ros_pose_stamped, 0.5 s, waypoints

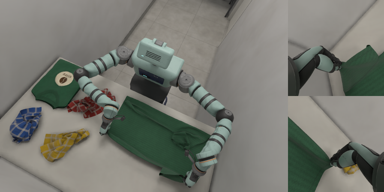R 601 -92 899, 0 0 -100, 99 -11 0, 0, tips 12 30 106, 18 42 105, 4 43 107. L 649 414 992, 1 1 -100, -100 -3 -1, 0, tips 12 -33 104, 19 -41 105, 4 -32 101. Base. Camera 762 130 1898, -44 -11 -89, -42 90 10
right_pose: {position: {x: 0.6007, y: -0.0925, z: 0.8991}, orientation: {x: -0.745, y: -0.667, z: -0.001, w: 0.000}}
right_gripper: {position: 0.0000}
right_thumb: {thumb_x: 0.0123, thumb_y: 0.0304, thumb_z: 0.1056}
right_index: {index_x: 0.0178, index_y: 0.0420, index_z: 0.1054}
right_middle: {middle_x: 0.0039, middle_y: 0.0434, middle_z: 0.1065}
left_pose: {position: {x: 0.6488, y: 0.4140, z: 0.9917}, orientation: {x: -0.716, y: 0.698, z: -0.002, w: 0.006}}
left_gripper: {position: 0.0000}
left_thumb: {thumb_x: 0.0119, thumb_y: -0.0330, thumb_z: 0.1043}
left_index: {index_x: 0.0186, index_y: -0.0414, index_z: 0.1053}
left_middle: {middle_x: 0.0041, middle_y: -0.0321, middle_z: 0.1014}
base: {forward: 0.0000, left: 0.0000, turn_left: 0.000}

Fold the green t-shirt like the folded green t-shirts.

right_pose: {position: {x: 0.5656, y: -0.0923, z: 0.9100}, orientation: {x: -0.731, y: -0.683, z: -0.002, w: -0.001}}
right_thumb: {thumb_x: 0.0183, thumb_y: 0.0717, thumb_z: 0.0808}
right_index: {index_x: 0.0148, index_y: 0.0167, index_z: 0.0905}
right_middle: {middle_x: 0.0046, middle_y: 0.0276, middle_z: 0.0975}
left_pose: {position: {x: 0.5664, y: 0.4129, z: 1.0206}, orientation: {x: -0.679, y: 0.734, z: -0.001, w: -0.002}}
left_thumb: {thumb_x: 0.0184, thumb_y: -0.0693, thumb_z: 0.0816}
left_index: {index_x: 0.0130, index_y: -0.0142, index_z: 0.0882}
left_middle: {middle_x: 0.0046, middle_y: -0.0258, middle_z: 0.0966}
base: {forward: 0.0001, left: 0.0000, turn_left: 0.000}
